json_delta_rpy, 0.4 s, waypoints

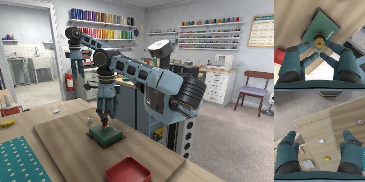R 522 -204 209, 0 0 -100, 0 100 0, 112, tips 19 -66 131, 19 66 131, -19 66 131, -19 -66 131. L 467 196 112, 0 0 -100, -60 -80 0, 21, tips 18 19 130, 19 -19 131, -19 -9 128, -19 9 128. Base. Camera 618 721 384, -44 -84 -31, -89 46 1

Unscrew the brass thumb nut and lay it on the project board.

{"right": {"position": {"x": -0.3, "y": -0.5, "z": 0.1}, "rotation": {"roll": 0.1, "pitch": -0.1, "yaw": 0.0}}, "left": {"position": {"x": -2.3, "y": -17.7, "z": 0.5}, "rotation": {"roll": 0.1, "pitch": 0.1, "yaw": 54.9}, "grip": 0.05, "thumb": {"thumb_x": 0.0, "thumb_y": -8.8, "thumb_z": -2.9}, "index": {"index_x": 0.0, "index_y": 13.9, "index_z": -5.0}, "middle": {"middle_x": 0.0, "middle_y": 2.5, "middle_z": -0.9}, "ring": {"ring_x": 0.0, "ring_y": -3.4, "ring_z": -1.0}}}
